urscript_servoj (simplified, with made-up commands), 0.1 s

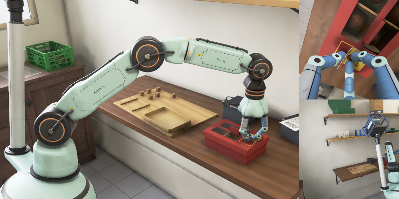R joints 41 41 56 7 75 -42, 467 -405 83, -3 1 -100, 100 -1 -3, 11, tips 0 -15 147, 11 6 146, -10 6 146. Torso joints 138. Base. Camera -412 -925 675, 59 70 -41, 75 -66 -5
servoj([0.7151, 0.7156, 0.9854, 0.1265, 1.3168, -0.7327])
rq_move(236)
set_thumb([0.000, -0.015, 0.147])
set_index([0.011, 0.006, 0.146])
set_middle([-0.010, 0.006, 0.146])
set_torso([0.138])
set_base([0.000, 0.000, 0.0000])

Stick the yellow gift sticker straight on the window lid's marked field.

servoj([0.7065, 0.7497, 0.9244, 0.1050, 1.3732, -0.7157])
rq_move(218)
set_thumb([0.000, -0.020, 0.147])
set_index([0.014, 0.008, 0.146])
set_middle([-0.016, 0.009, 0.147])
